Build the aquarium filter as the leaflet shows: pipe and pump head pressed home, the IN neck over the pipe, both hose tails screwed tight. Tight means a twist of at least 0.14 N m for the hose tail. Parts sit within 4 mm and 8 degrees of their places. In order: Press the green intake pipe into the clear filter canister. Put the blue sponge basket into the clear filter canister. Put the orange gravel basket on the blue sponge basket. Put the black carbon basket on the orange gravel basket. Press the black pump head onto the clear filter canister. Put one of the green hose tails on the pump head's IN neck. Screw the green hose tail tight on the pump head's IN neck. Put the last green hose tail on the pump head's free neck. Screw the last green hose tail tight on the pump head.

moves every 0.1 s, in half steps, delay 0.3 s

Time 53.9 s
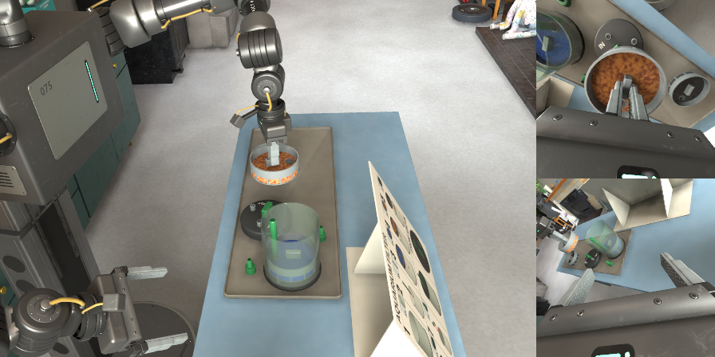C537 R449666386571548550535537414110e341645337 L491677501500600500459500591011e481584555

L512490433500388500500e497498432
L512496433500386500500e494500429
L511498432500388500500e493504430
L511496432500388500500e490504429
L511496432500386500500e488506430
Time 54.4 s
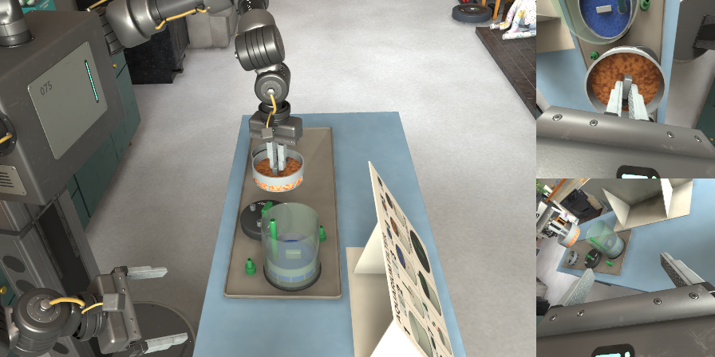C537 R449665386571548550535537414110e340645337 L494671486500600500405500531011e480580542

L512498433499388498500e488510433
L512498433501388497500e484512428
L511498434502388499500e482516428
L509500436500392500500e480520429
L507506444500408500500
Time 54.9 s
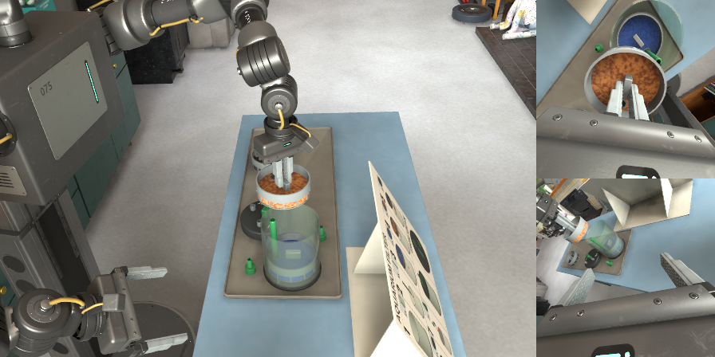C537 R449665386571548550535537414110e341645337 L496671470499600500418499443011e478582525

L508510458499430498500
L506512477499458498500
L502512492
L500508500500494500500
hold
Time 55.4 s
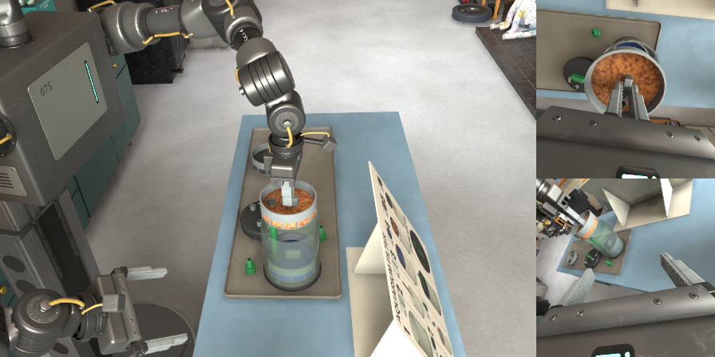C537 R449666386571548550535537414110e341645337 L499672455500600500488500401011e474588509

hold
hold
L500500500
L500502500
L500508500
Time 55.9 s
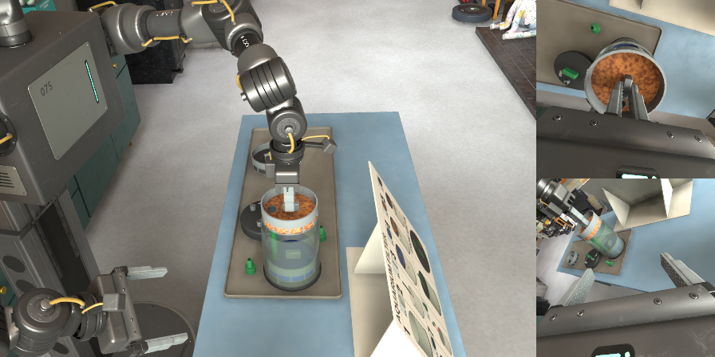C537 R449665386571548550535537414110e341645337 L499674455500600500493500400011e474589508

L498514501
L498524501
L500534500
L501550502
L500564500
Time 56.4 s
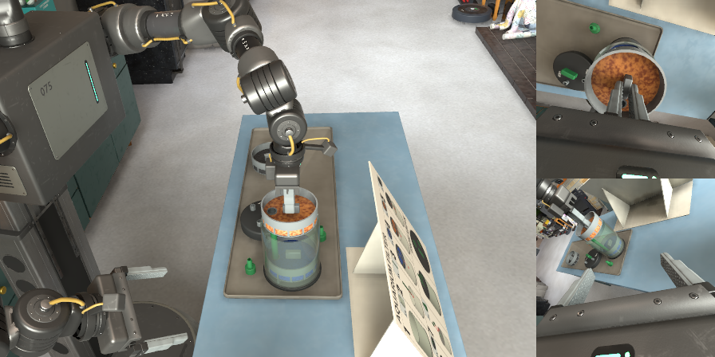C537 R449665386571548550535537414110e341645337 L499676455500600500493500400011e474591508

L500574500
L498578501e499548491
L498566501
L498550501
L500532500
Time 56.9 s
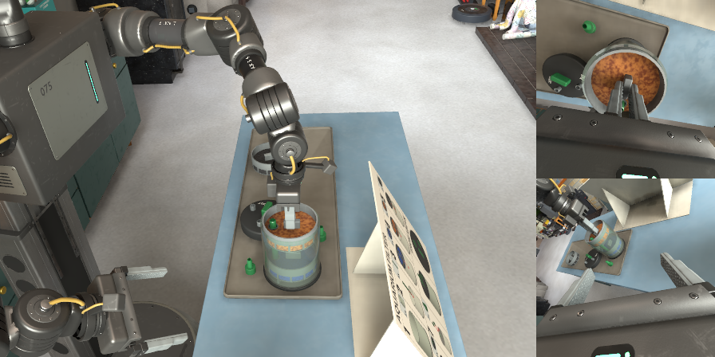C537 R449665386571548550535537414110e341645337 L499690455499600500493500400011e475602507

L500520500
hold
hold
L498502501500500500515
L498502501500500500512
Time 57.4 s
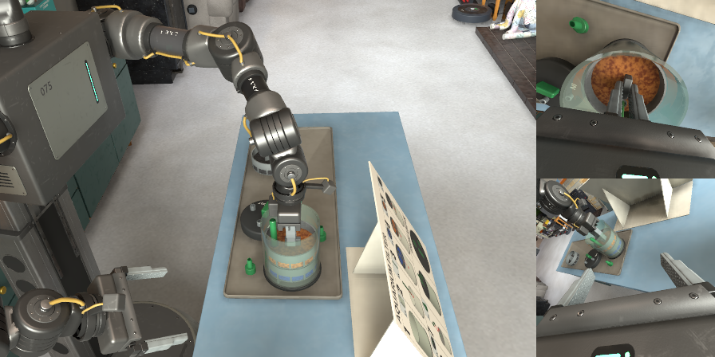C537 R449665386571548550535537414110e340645337 L499700455500600500493500400011e474607506

hold
hold
hold
hold
L500500500500500500507
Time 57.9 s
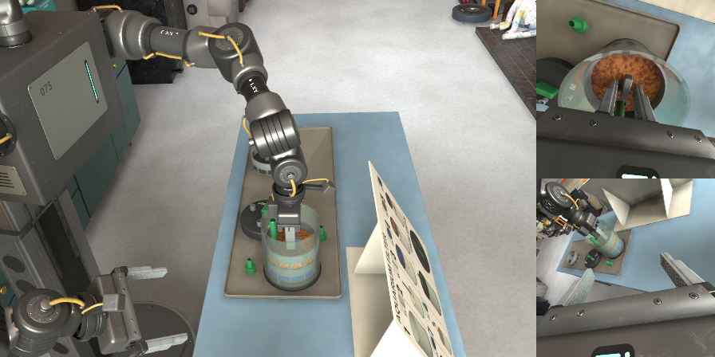C537 R449665386571548550535537414110e340645337 L499700455500600500493500400026e474607506

hold
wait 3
L500482500
L501462502
L501428502
L499404506500504500514
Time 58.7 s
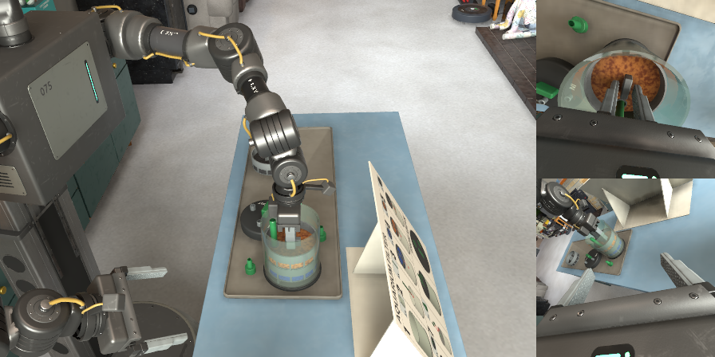C537 R449665386571548550535537414110e340645337 L499700455500600500493500400023e474607506

L495400525502518499500
L494416551502536496500
L489450586504560492500
L487476611506580488500
L482498629508592487500
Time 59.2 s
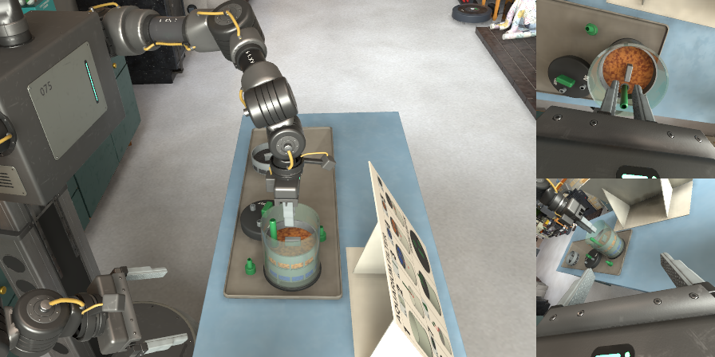C537 R449665386571548550535537414110e340645337 L498682457501600501486501401030e475596509

L481506632511598488500e514460619
L480518633514598488500
L480526630516596489500
L479534631518596488500
L481536632521594488500e497500594
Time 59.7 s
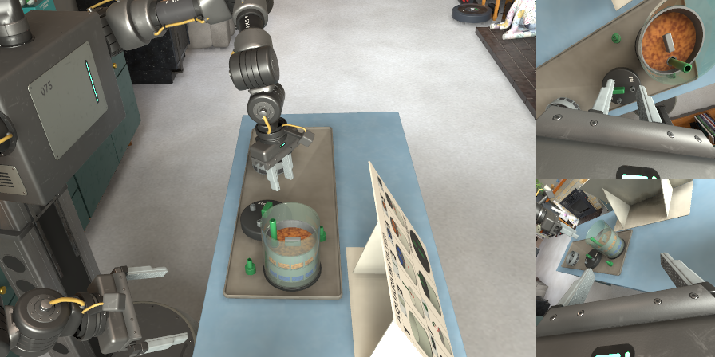C537 R449665386571548550535537414110e340645337 L495678484512599502427510432037e481585535

L481536632525594487500
L481536632528594488500
L479536628529594490500e488542610
L479536631532592490500e482552622
L480536633534592489500e471552624
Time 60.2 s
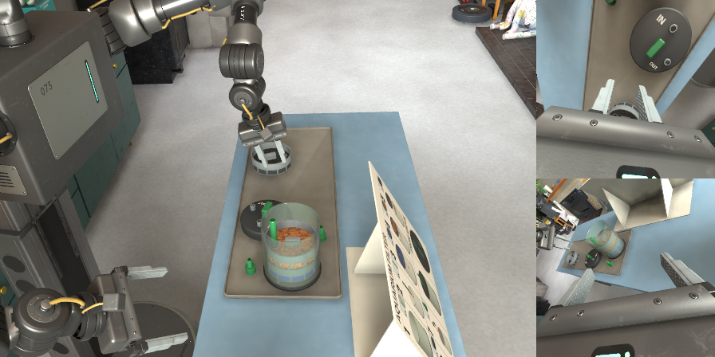C537 R449665386571548550535537414110e340645337 L490686515525597504403525506037e481583559

L481534632536592489500e457556632
L481534627538588491500e439566641
L481530617538580491500
L486524592530564491500e426556614
L490516563523544494500e440546582
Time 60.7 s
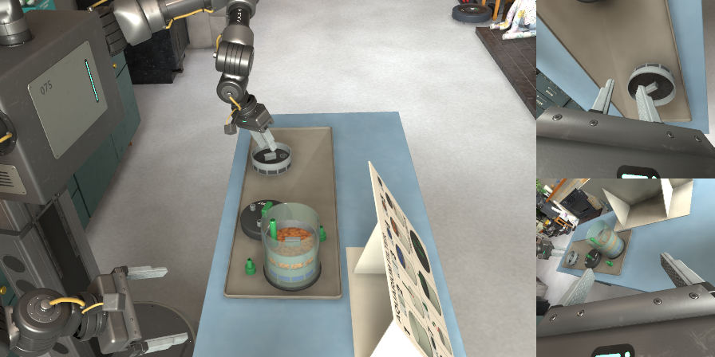C537 R449666386571548550535537414110e340645337 L485695549538592506443518580037e472597594

Re500498500 L497508531511522498500e463528545
hold
hold
hold
hold
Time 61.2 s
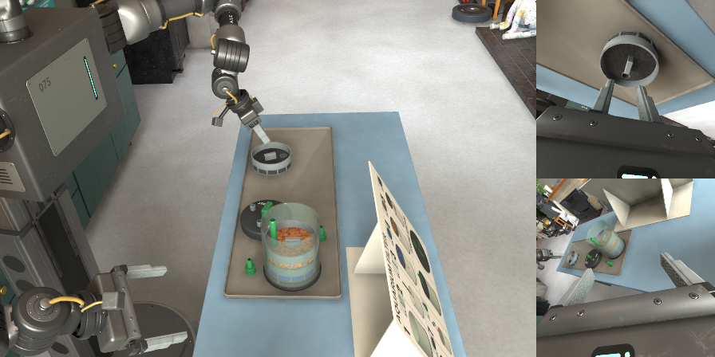C537 R449666386571549550535537414110e340645337 L483699563544590507473506596037e460606612

L499504503501500504500
L501510502500500510500
L506516501496500519500
L507522500495500528500
L508526502494500533500
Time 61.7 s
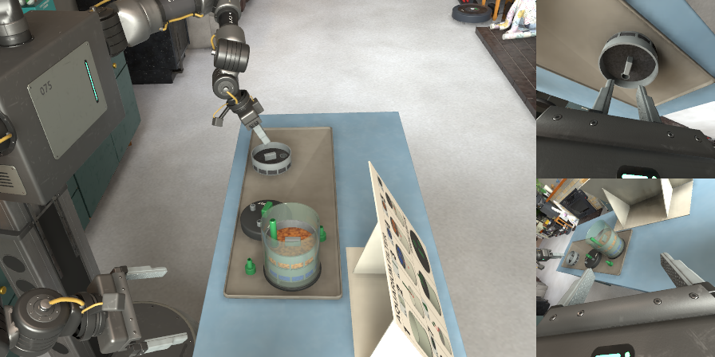C537 R449665386571548550535537414110e340645337 L483700563541591507473505596037e460606612

L508528502493500536500
L508528502493500536500
L509526499495500535500
L506526498496500529500
L504530499496500522500
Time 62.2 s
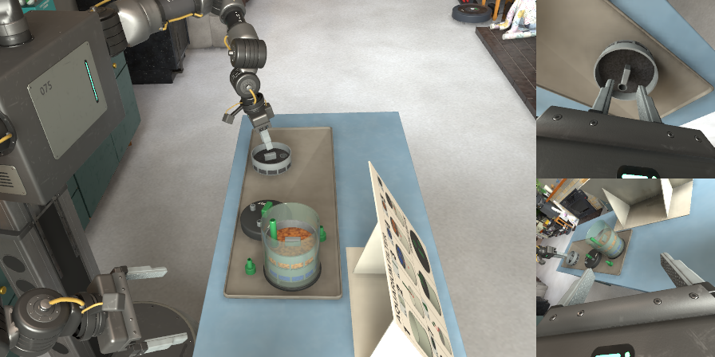C537 R449665386571548550535537414110e340645337 L485705563519598503472502596037e459607613

L503534501497500514500
L501534502
L498526501
L500518500
L500508500
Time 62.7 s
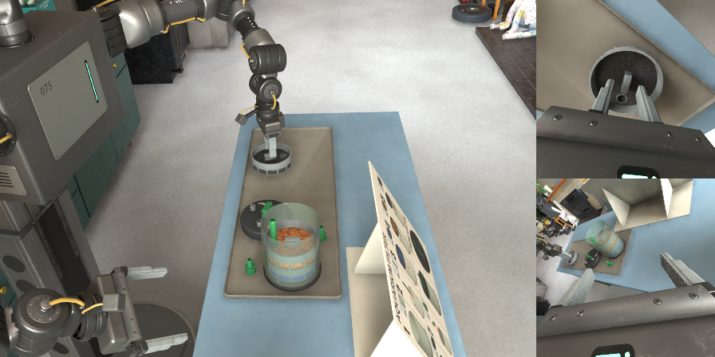C537 R449665386571548550535537414110e340645337 L486712563500600500472500596037e463609608

hold
hold
L500500500500500500462
hold
hold
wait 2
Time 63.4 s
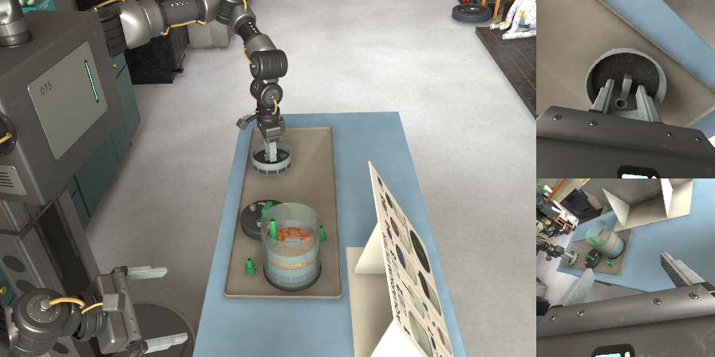C537 R449665386571548550535537414110e340645337 L486716563500600500472500596037e463611607

hold
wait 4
L500486500
L500468500
L500442500e494464512
Re500500500 L497426499e491454511
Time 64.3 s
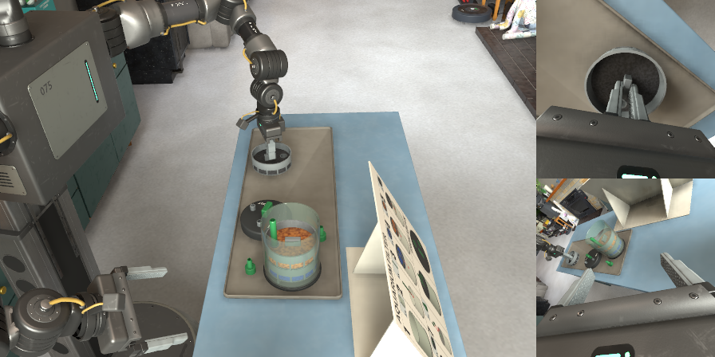C537 R449665386571548550535537414110e340645337 L486716563500600500472500596011e463611607

L500430500
L500450500
L500474500
L500490500
hold
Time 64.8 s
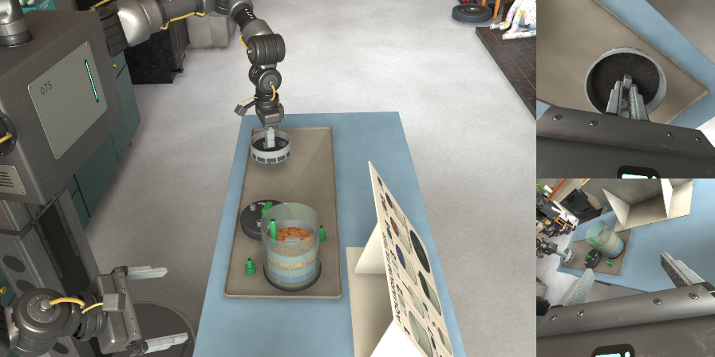C537 R449665386571548550535537414110e340645337 L486702563500600500472500596011e461603610

hold
L501492484500488500500
L505484465500474500500
L508472431500450500500
L512460402500430500500
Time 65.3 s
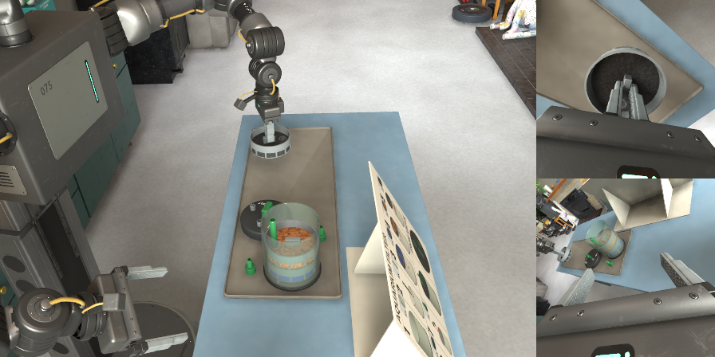C537 R449665386571548550535537414110e340645337 L486700563500600500472500596011e461602610

L513452382500414500500e557472410
L515448373500408500500e556466398
L514448372500406500500e552454389
L515448373500406500500e544454385
L515448373500404500500e535446381
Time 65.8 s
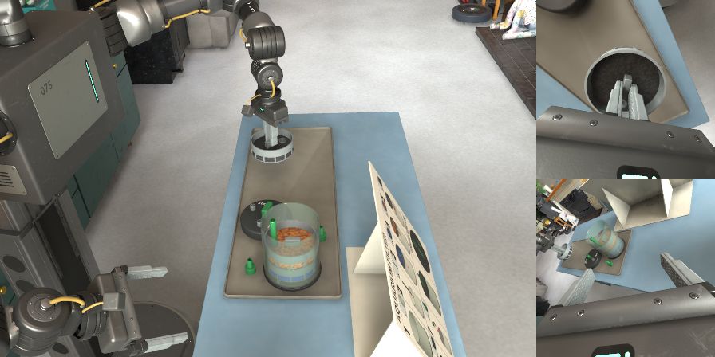C537 R449665386571549550535537414110e340645337 L489693546500600500435500576011e470599598

L516448372500404500500e526452380
L516446372500404500500e519458383
L514448372498404501500e509456379
L515454371499404498500e504466378
L515462371499404498500e496470374
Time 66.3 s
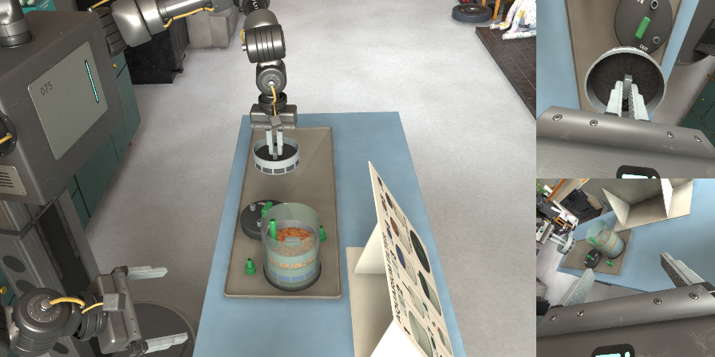C537 R449665386571549550535537414110e341645337 L493680513500600500400500501011e480587565

L514476369500402500500e492488372
L517486367500400500500e487502368
L516494365500398500500e483522366
L515498371499404498500e476530371
L512506390499418498500e472530388
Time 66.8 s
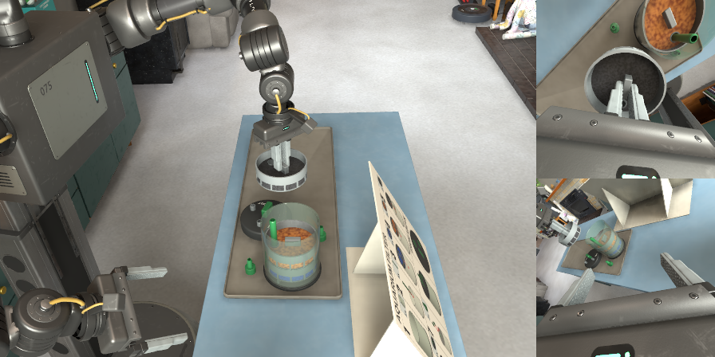C537 R449665386571549550535537414110e340645337 L496671482499600500430500429011e480581534

L508512417499436498500e474532409
L506514452499462498500
L505512482
L503508501
L501504504500500500500
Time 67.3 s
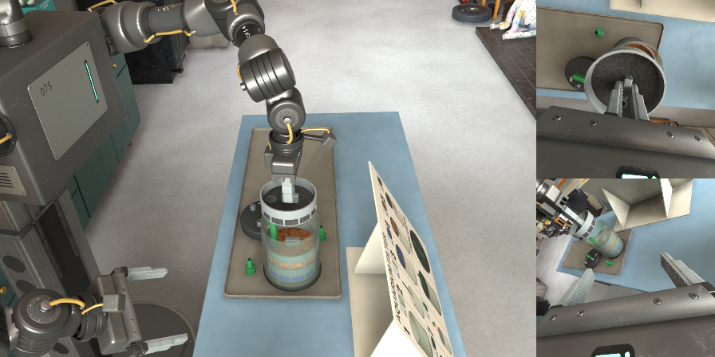C537 R449666386571548550535537414110e340645337 L499672456499600500489500401011e474588509

hold
hold
hold
L500502500
L498504501
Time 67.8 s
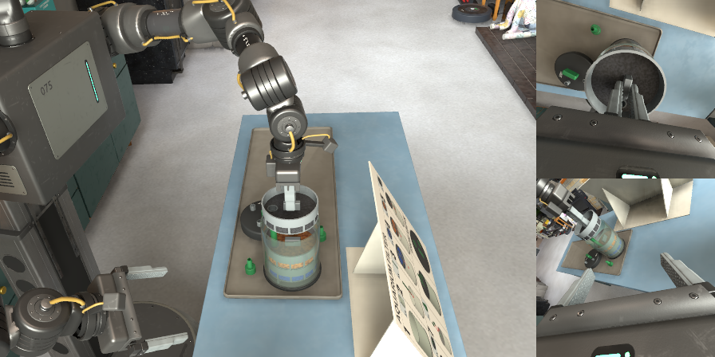C537 R449665386571549550535537414110e340645337 L500674455500600500493500400011e474589509

L497510499
L497514499
L499520498
L500528500
L500542500
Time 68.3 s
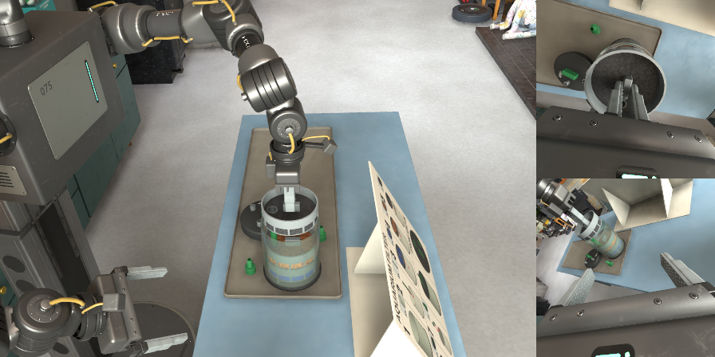C537 R449665386571548550535537414110e340645337 L499675455500600500493500400011e474590509

L498554501
L500552500
L500544500
L500528500
L498516501
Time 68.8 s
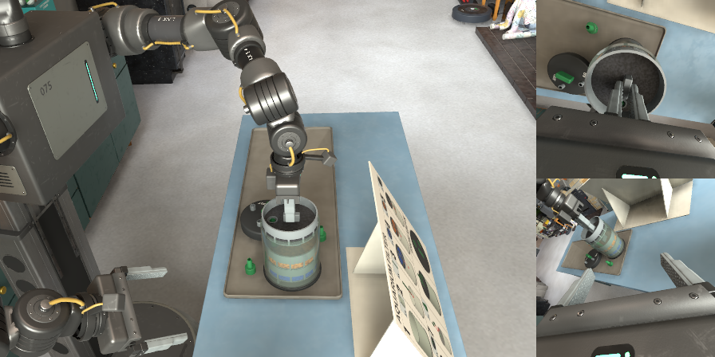C537 R449665386571548550535537414110e340645337 L499684455500600500493500400011e475598508

L500506500
hold
hold
hold
L498502501500500500514
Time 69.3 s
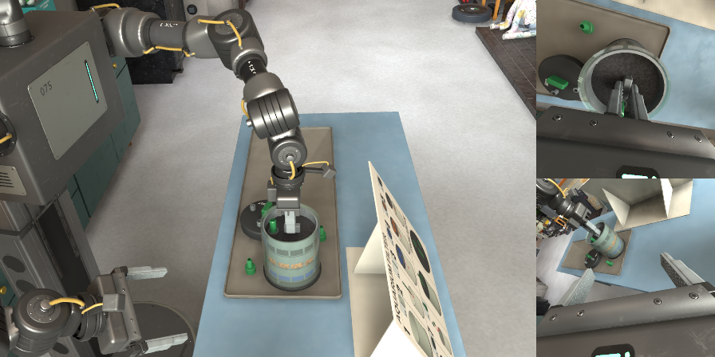C537 R449665386571548550535537414110e340645337 L499689455500600500493500400011e475601507

L498502501500500500513
hold
hold
L500500500
hold
hold
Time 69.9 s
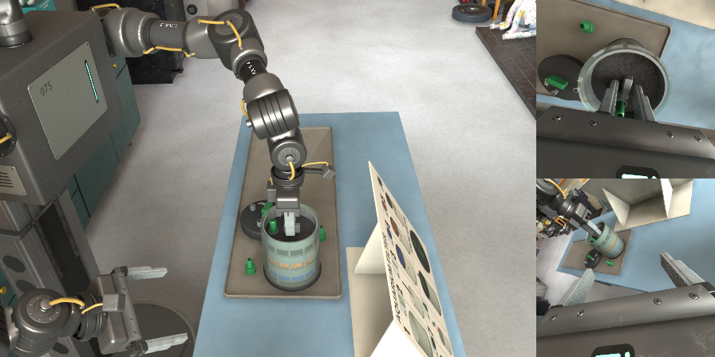C537 R449666386571548550535537414110e340645337 L499690455500600500493500400024e475601508

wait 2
L500482500
L501464502500502500512
L499444506499514498500e501454512
L495438511499532498500e503442525
L491450518498560494500
L490472524497582492500
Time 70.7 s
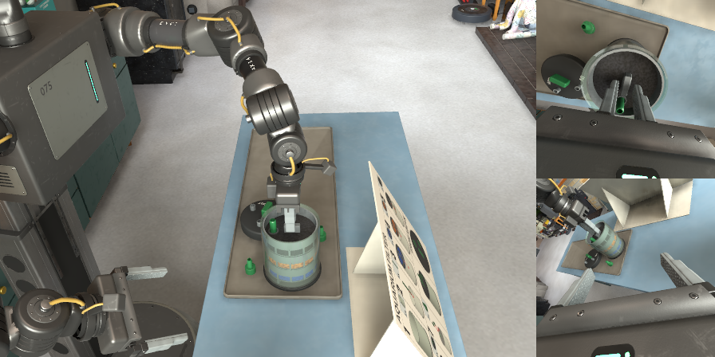C537 R449665386571548550535537414110e340645337 L499686455500600500492500400024e475599508

L487490531499598491500
L488494532500604490500e507462542
L487496533502604489500e503458539
L485496532504604488500
L485496532505604487500
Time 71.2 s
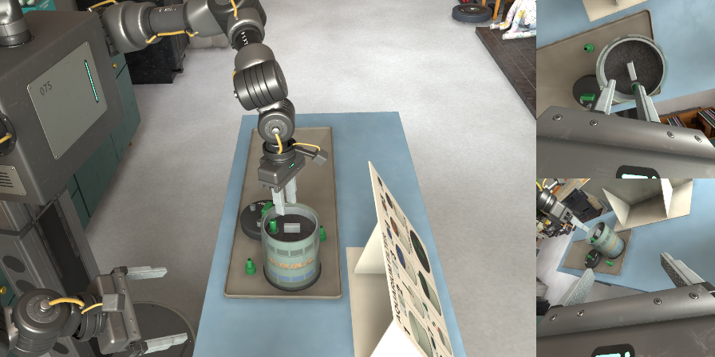C537 R449665386571548550535537414110e340645337 L497678461506600497432501427036e477586518

L487498531507604485500
L487498531507604485500e495464528
L487498531509604484500e493462525
L485500532510604483500e493466522
L485502532512604482500e493468522
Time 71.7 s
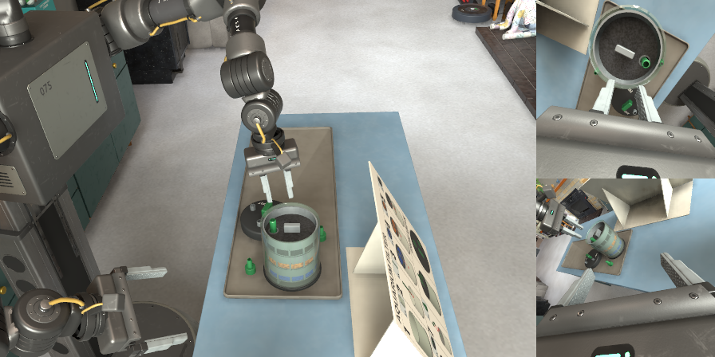C537 R449665386571548550535537414110e340645337 L493677468513599493401513504036e477577526

L485504532514604481500e494474519
L487504531515602480500e503492529
L487504531518602480500e513514540
L485506532518602480500e513518540
L487508533520602479500e507506532
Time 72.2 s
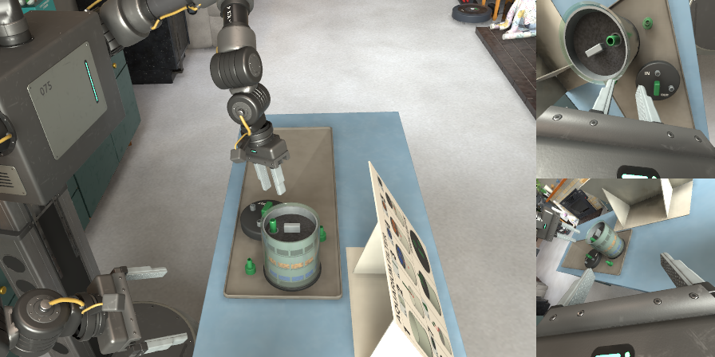C537 R449665386571548550535537414110e340645337 L490677474519598489434521573036e475571530

L485508532520602476500e508512529
L487514531522600475500e509516528
L485524532525600476500
L487532531526600475500e513532523
L485538532528600474500e516544523
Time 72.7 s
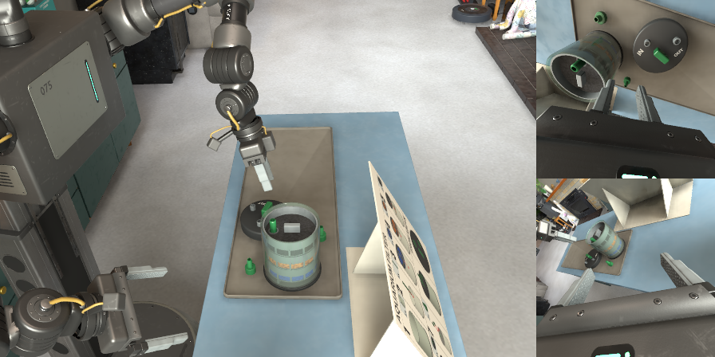C537 R449665386571548550535537414110e340645337 L487679483527595485522509597036e478574540

L487540531528598474500e518552529
L487542533530598472500e516556530
L485542532531598471500
L484542530531596471500e512556528
L486538529534594472500e511560534
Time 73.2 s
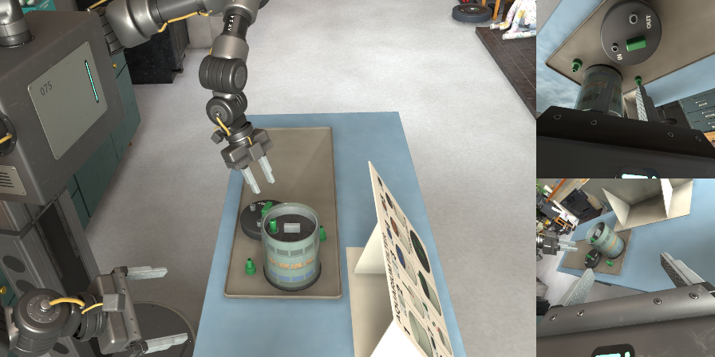C537 R449665386571548550535537414110e340645337 L484687489533593482580483557036e481581544

L488536528532586473500e509558530
L491530523526568477500e505540521
L494522516517546483500
L496510508509524492500
hold
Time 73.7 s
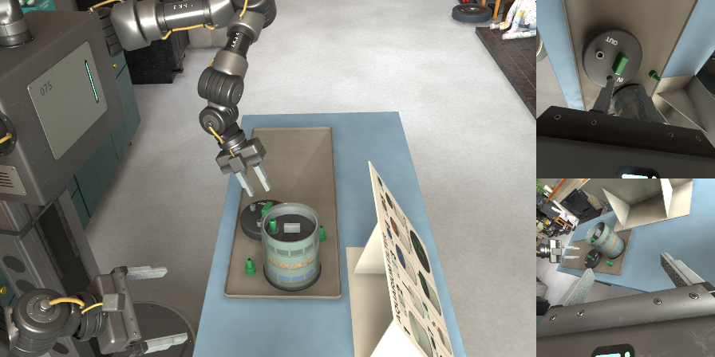C537 R449665386571548550535537414110e340645337 L481697497539589478587456476036e484597552

hold
hold
L502502499503500505500
L503508498504500509500
L505514497510500518500
L508522497514500524500
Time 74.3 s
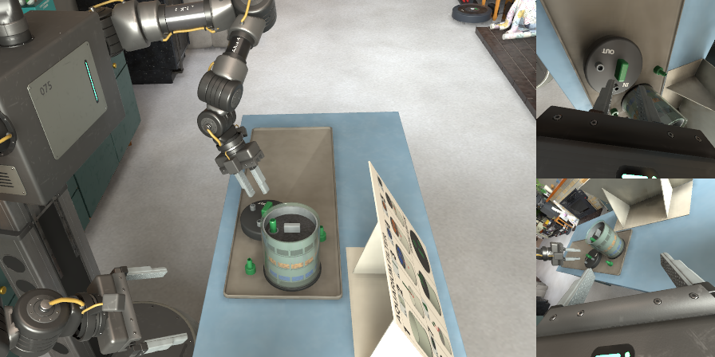C537 R449665386571548550535537414110e340645337 L480698498540589478582454466036e484598552

L509526496517500532500
L509528496518500534500
L509526496518500534500
L508526497517500532500
L505526497515500529500
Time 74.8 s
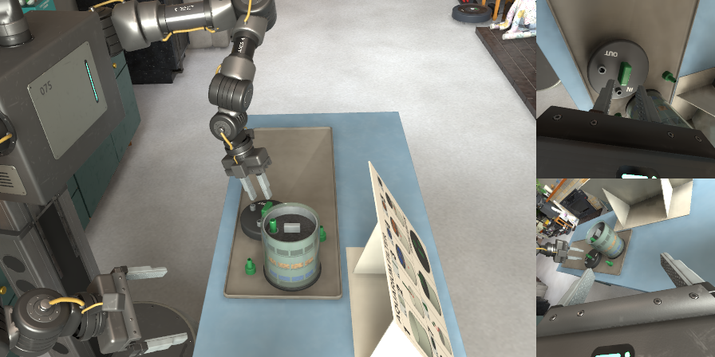C537 R449665386571548550535537414110e340645337 L482703497523596487589473462036e484599551

L503530498512500521500
L503532498506500513500
L500534500
L501528502
L501518502
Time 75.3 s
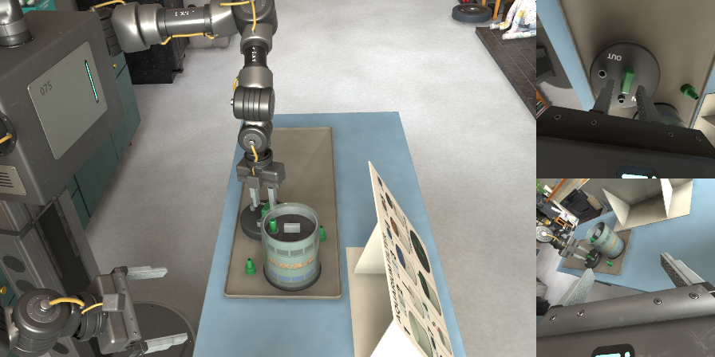C537 R449665386571548550535537414110e340645337 L483709496501600499592499460036e484603545

L501508502
hold
L500500500
L500500500502500499464
hold
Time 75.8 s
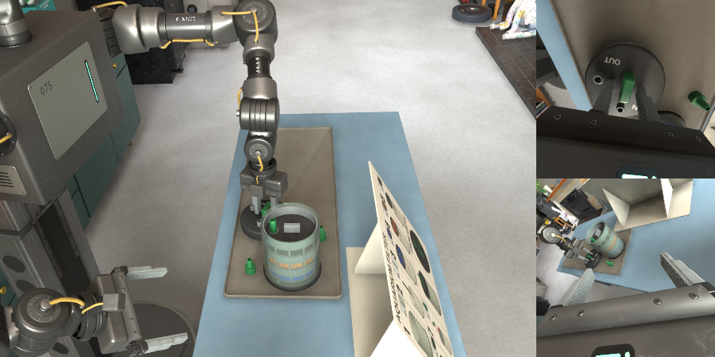C537 R449665386571548550535537414110e340645337 L484714496500600499592500460036e484606544

hold
hold
hold
hold
hold
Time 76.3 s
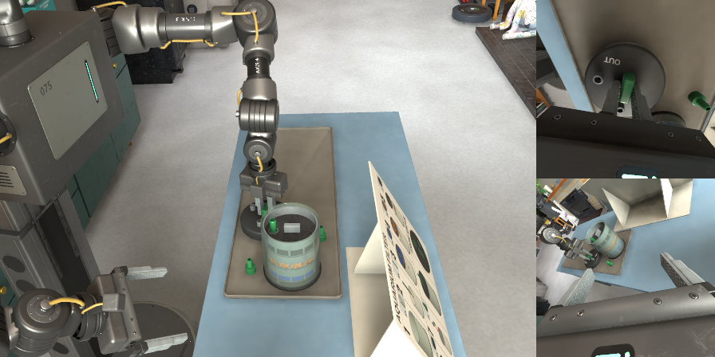C537 R449665386571548550535537414110e340645337 L483714496500600500592500460015e484606544

hold
L500484500
L500462500500498500500
L501422497498494501500
L499390496498488501500
L502368496500484500500
L501362494500480500500
L503366493500474500500
